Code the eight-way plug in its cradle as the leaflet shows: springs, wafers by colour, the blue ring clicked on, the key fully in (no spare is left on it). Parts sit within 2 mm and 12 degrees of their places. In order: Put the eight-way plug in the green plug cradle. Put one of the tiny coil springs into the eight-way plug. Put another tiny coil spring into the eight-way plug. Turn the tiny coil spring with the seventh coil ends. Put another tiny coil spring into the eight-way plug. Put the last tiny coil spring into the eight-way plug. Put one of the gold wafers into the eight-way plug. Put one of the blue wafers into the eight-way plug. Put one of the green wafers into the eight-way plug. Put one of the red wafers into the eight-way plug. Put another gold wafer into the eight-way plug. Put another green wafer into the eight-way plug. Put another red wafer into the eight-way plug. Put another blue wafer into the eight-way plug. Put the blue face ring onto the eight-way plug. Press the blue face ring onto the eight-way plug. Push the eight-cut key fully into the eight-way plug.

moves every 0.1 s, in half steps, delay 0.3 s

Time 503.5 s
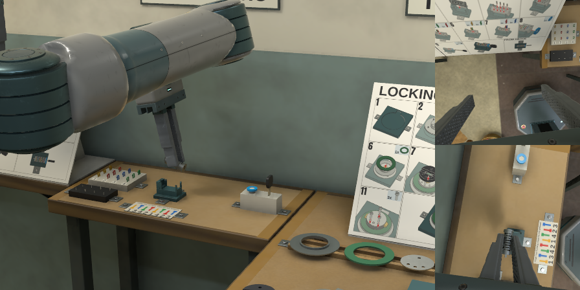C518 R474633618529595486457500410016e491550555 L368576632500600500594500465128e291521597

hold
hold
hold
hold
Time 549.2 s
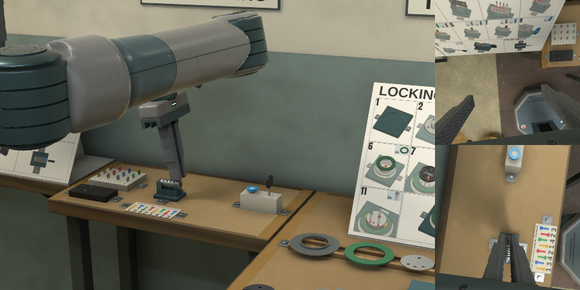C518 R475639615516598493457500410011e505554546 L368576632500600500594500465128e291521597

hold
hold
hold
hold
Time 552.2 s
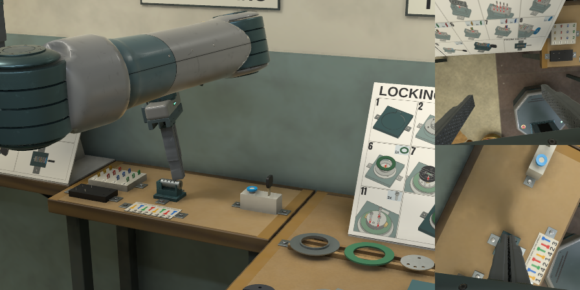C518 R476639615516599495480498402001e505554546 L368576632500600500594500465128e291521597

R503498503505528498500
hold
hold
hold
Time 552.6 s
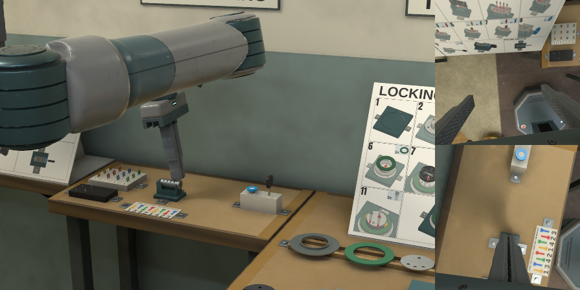C518 R476639615516598492459499409001e504555546 L368576632500600500594500465128e291521597

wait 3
R504496506
hold
R504494506
hold
hold
R505496504513500495500
R504496502524500488500e523484481
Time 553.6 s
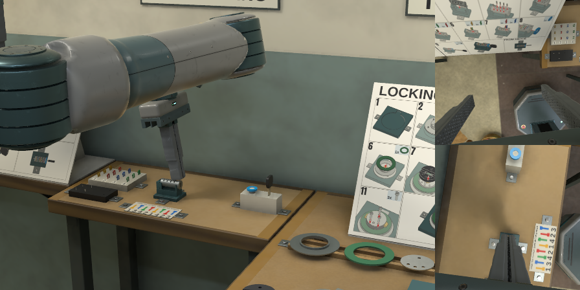C518 R476639615515598491457499410001e504555546 L368576632500600500594500465128e291521597

R504498502534500486500
R504498502531500487500
R504498502510500496500
R503498503486500507500
R503498503468502515500
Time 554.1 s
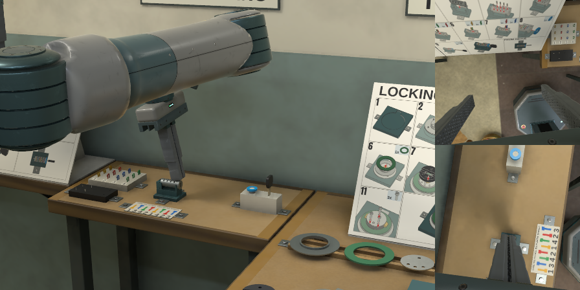C518 R476639615521598503458512410002e508552543 L368576632500600500594500465128e291521597

R505498504463500517500
R505498504460500518500
R505498504465500516500
R505498504489500506500
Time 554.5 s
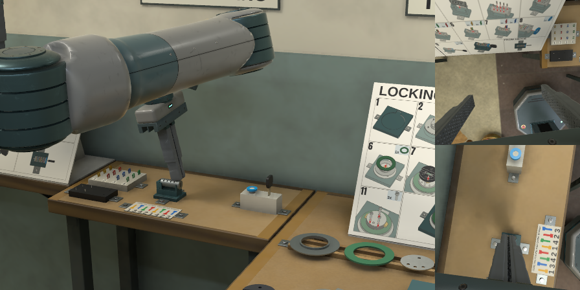C518 R476639615517598494457502410001e504554546 L368576632500600500594500465128e291521597

R503498503516500493500
R504498502537500483500
R504498502545500480500
R504498502546500478500
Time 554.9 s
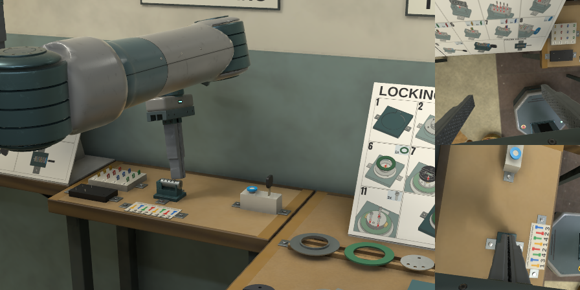C518 R476639615509597478458483411001e499556550 L368576632500600500594500465128e291521597

R504498502542500483500e538476470
R504498502520500493500
R503498503494500504500
R503498503478502511500
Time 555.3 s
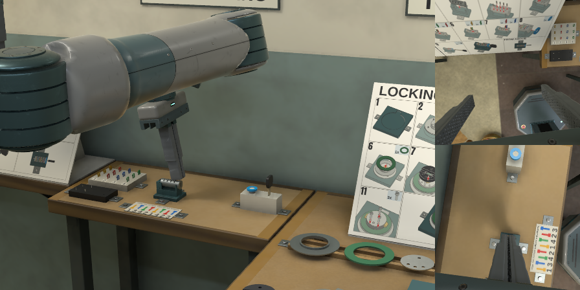C518 R476639615520598501458509410002e508552544 L368576632500600500594500465128e291521597

R503498503476502512500
R503498503484500508500
hold
hold
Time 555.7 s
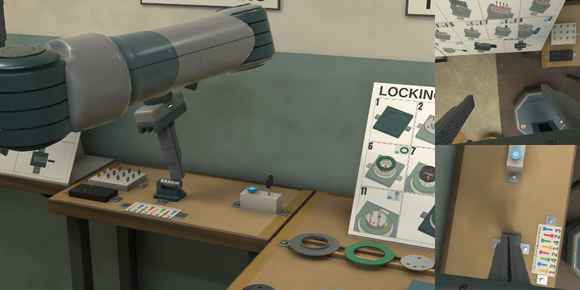C518 R476639615518598498457506410001e505552545 L368576632500600500594500465128e291521597

hold
hold
R501498498
R502498496
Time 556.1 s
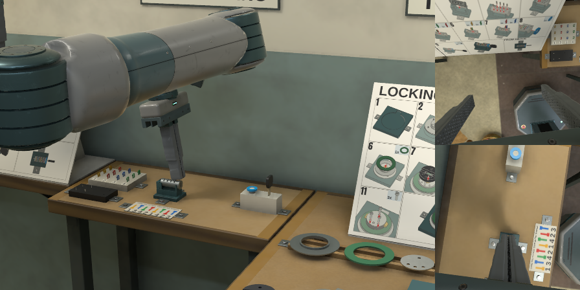C518 R476639615515599491458499409001e504553547 L368576632500600500594500465128e291521597

R500498496
R500496496
hold
R499494497
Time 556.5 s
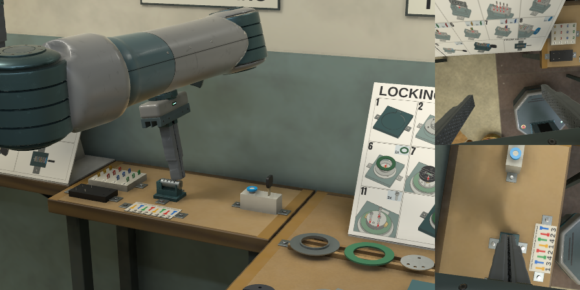C518 R476639615515599492458499409001e504553546 L368576632500600500594500465128e291521597

hold
R501496498
hold
hold
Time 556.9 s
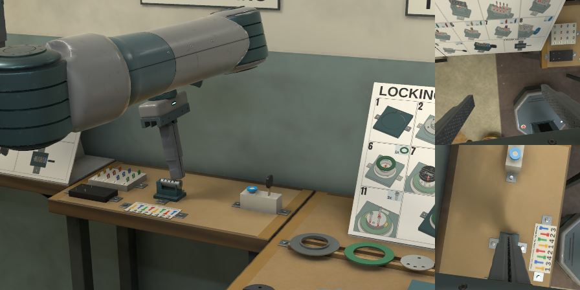C518 R475638615516599493458500409001e505552546 L368576632500600500594500465128e291521597

R501500498500500500507
R499502497
R499504497
R499504497500500500512
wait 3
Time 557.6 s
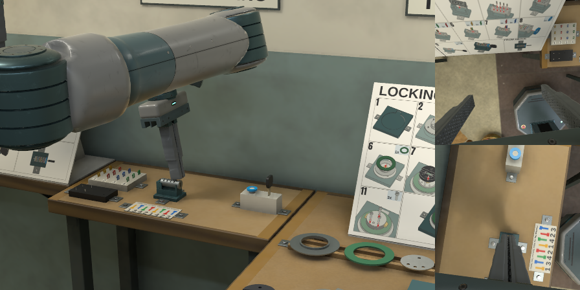C518 R475638615516598492458500409001e504552546 L368576632500600500594500465128e291521597

R501498498502500501500
R501498498505500509500
R502498496508500516500
hold
